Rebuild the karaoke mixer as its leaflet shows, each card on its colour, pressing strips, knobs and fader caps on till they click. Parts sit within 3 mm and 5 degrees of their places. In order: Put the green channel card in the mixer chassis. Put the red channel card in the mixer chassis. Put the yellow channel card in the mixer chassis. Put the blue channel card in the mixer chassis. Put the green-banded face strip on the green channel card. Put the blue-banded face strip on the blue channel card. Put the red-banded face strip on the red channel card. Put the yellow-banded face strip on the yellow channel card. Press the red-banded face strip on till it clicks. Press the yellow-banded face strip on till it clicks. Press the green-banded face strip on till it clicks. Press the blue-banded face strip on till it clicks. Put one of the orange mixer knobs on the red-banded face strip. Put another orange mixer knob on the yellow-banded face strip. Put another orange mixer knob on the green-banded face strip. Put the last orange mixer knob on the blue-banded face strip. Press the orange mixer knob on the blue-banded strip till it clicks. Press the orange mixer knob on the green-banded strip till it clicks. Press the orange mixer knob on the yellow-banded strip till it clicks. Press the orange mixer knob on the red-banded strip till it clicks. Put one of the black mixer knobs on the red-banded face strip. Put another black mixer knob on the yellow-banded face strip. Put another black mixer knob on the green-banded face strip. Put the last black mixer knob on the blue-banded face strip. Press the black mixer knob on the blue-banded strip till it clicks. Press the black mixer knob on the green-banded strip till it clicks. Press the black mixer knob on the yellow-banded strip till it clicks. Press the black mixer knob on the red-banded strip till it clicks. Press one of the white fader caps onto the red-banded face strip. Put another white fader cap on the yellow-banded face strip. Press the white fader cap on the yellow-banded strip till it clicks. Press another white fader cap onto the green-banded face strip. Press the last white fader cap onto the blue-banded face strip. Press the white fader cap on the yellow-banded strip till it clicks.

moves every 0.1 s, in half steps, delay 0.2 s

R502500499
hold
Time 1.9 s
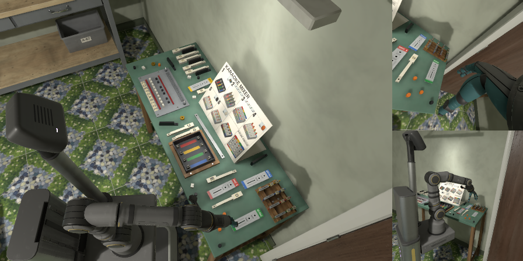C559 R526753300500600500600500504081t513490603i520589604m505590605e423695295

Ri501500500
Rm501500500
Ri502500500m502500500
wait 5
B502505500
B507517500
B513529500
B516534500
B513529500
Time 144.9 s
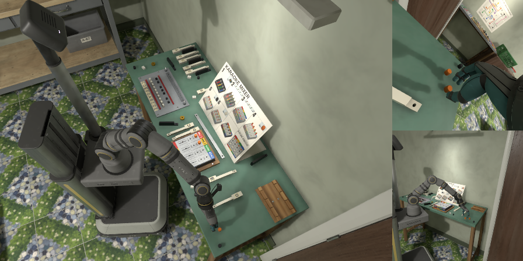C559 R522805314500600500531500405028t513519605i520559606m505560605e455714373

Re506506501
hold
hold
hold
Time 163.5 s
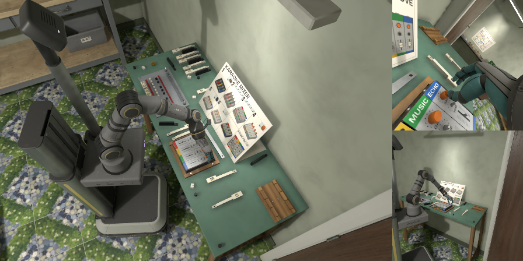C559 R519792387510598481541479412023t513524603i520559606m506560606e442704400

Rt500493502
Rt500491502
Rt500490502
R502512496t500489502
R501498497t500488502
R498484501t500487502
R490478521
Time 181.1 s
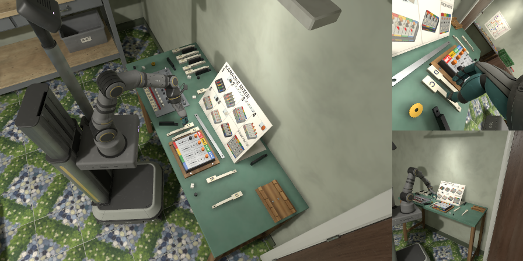C559 R484790448500600500542500409028t512519605i520559605m506560606e420700427

B478553500
B481546500
B485536500
B490525500
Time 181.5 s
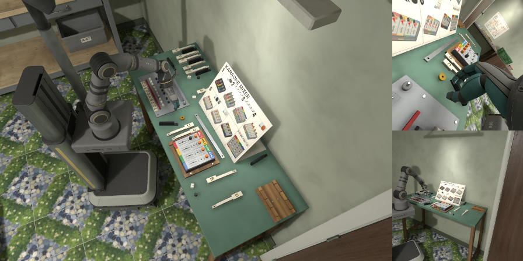C559 R475790467500600500542500409028t512519605i520559605m506560606e409700449

B495512500
hold
hold
hold
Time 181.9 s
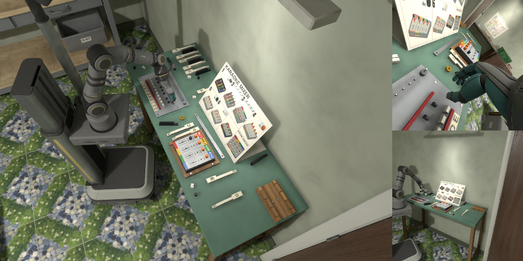C559 R472790473500600500542500409028t512519605i520559605m506560606e406700455

hold
R485494517500498500500
R469490536500494500500
R444492564500490500500
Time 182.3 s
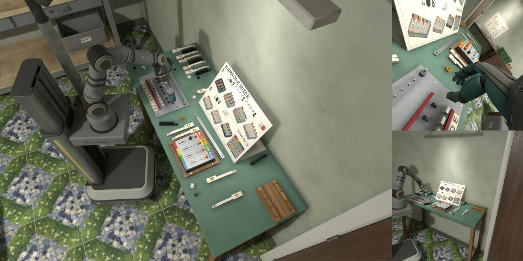C559 R471789474500600500543500410028t512519605i520559605m506560606e406700455

R429500585500486500500
R416506598500484500500
R413512605500484500500
R408514605500484500500
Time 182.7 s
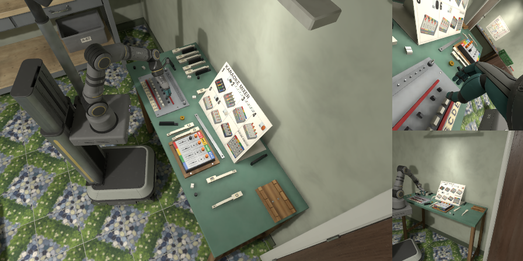C559 R460789488500600500549500413028t512519605i520559605m506560606e403699458

R409516607501484502500
R409514607501484502500
R408516605501484502500
R408514605500484500500
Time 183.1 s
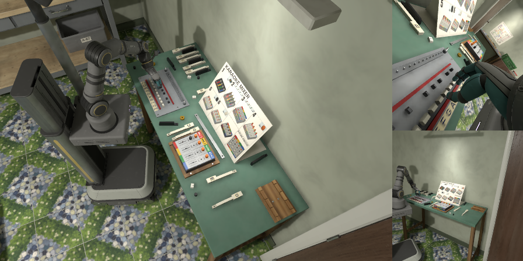C559 R446792505500600500557500418028t512519605i520559605m506560606e403701464

R408514605500484500500
R409514607500484500500
R409516607501484502500
R411516606503484501500
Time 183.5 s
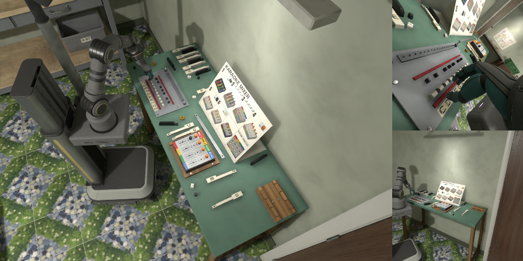C559 R432794522500600499564499423028t512519605i520559605m506560606e403706473

R410516604503482501500
R412518601502484499500
R418520595500484500500
R432524576500488500500
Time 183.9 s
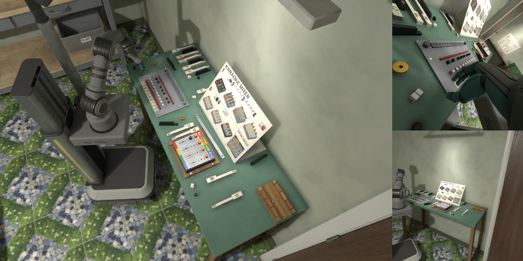C559 R418797539500600500570499429028t512519605i520559605m506560606e401713485

R452524554501490502500
R473516532
R488508515
hold
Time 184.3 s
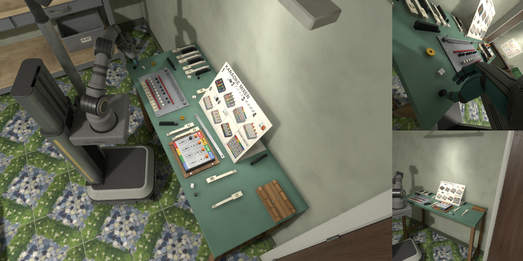C559 R410800548500600499574499432028t512519605i520559605m506560606e398721493

hold
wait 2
R502514499
R502528499
R502540499
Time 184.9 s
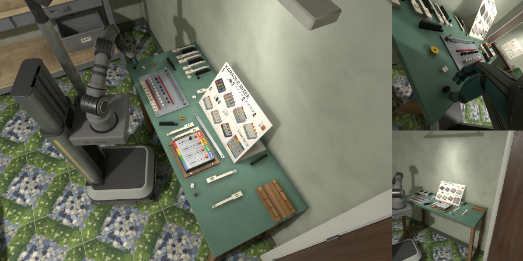C559 R410801549500600500574500433028t512519605i520559605m506560606e398721493

R503540498
R503528498502500499500
hold
hold
